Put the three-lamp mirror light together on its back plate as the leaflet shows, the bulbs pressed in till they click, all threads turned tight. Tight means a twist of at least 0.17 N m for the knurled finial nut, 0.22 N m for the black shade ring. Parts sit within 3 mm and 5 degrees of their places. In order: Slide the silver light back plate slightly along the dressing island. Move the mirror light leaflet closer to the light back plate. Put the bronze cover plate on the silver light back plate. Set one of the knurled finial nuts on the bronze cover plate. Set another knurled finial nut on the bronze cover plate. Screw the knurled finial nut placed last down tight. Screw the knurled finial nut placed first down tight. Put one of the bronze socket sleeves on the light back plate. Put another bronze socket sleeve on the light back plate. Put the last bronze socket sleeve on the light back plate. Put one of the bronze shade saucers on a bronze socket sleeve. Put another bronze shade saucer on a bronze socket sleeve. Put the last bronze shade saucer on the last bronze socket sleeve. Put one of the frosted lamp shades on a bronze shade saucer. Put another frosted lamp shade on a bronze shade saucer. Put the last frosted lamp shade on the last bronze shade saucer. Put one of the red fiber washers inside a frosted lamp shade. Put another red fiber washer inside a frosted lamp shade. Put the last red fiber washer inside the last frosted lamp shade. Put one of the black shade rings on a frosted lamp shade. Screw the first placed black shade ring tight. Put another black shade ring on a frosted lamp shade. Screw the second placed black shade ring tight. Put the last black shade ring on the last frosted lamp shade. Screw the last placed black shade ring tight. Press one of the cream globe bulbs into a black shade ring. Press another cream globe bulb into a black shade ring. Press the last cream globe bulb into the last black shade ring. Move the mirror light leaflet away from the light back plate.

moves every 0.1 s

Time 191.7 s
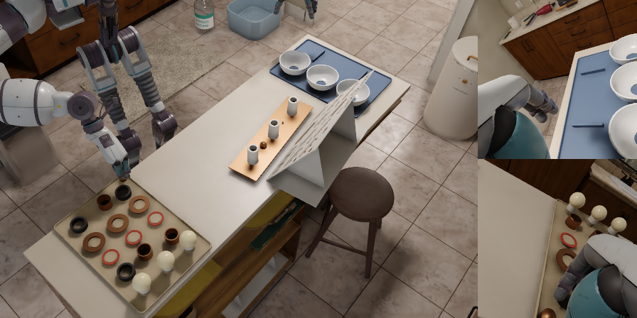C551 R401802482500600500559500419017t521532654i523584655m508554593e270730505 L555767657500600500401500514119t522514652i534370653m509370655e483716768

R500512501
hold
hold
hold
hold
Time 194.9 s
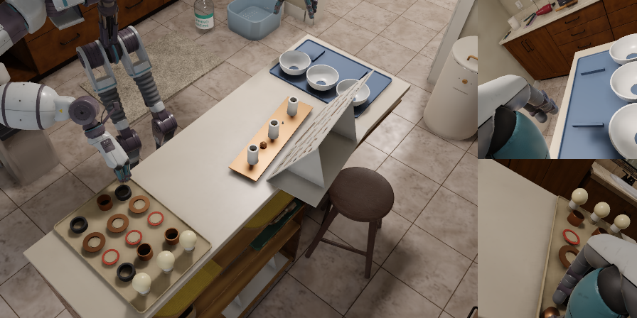C551 R401805480500600500559500419009t521537653i523579654m508554593e271730504 L555767657500600500401500514119t522514652i534370653m509370655e483716768

hold
R500500500
hold
hold
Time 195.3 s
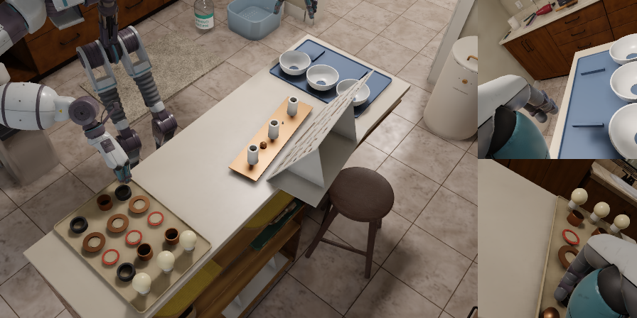C551 R401805480500600500559500419016t521532653i523584654m508554593e271730504 L555767657500600500401500514119t522514652i534370653m509370655e483716768

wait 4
R500498500
R500491500
R500482500
R500474500
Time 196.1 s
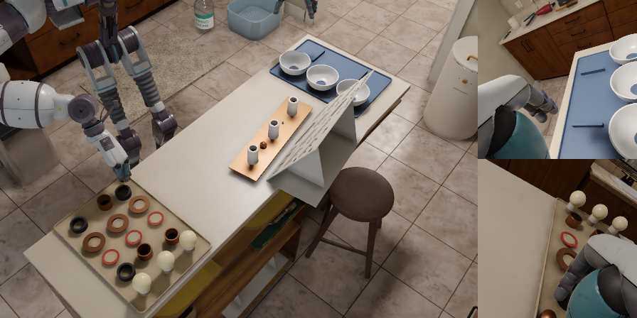C551 R401801480500600500559500419017t521532653i523584654m508554593e270729504 L555767657500600500401500514119t522514652i534370653m509370655e483716768

R500472500
R498475498
R496481496
R496488497
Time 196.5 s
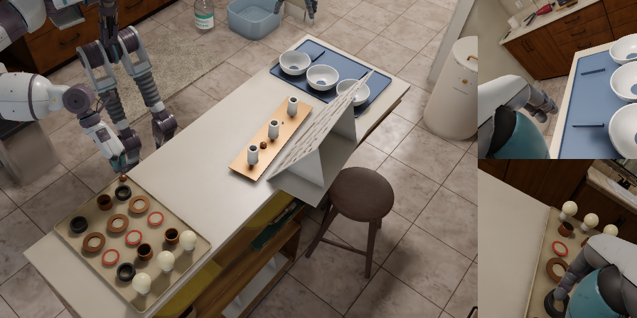C551 R401791480500600500559500419017t521532653i523584654m508554593e269726505 L555767657500600500401500514119t522514652i534370653m509370655e483716768

hold
R500500500
hold
hold
